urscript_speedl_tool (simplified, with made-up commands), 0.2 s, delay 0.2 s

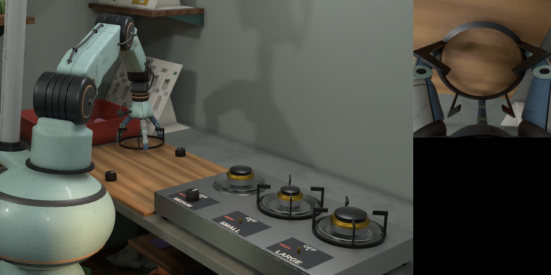R -228 637 2084, 0 100 0, -25 1 97, 142, tips 0 -88 143, 76 43 143, -75 43 144. Base. Camera 673, 0 29 96, 100 -1 0

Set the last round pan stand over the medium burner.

speedl(in_tool([-0.029, -0.092, -0.078, 0.00, 0.00, 0.00]), a=5)
rq_move(0)
set_thumb([0.000, 0.000, 0.000])
set_index([0.000, 0.000, 0.000])
set_middle([0.000, 0.000, 0.000])
set_base([0.000, 0.000, 0.00])
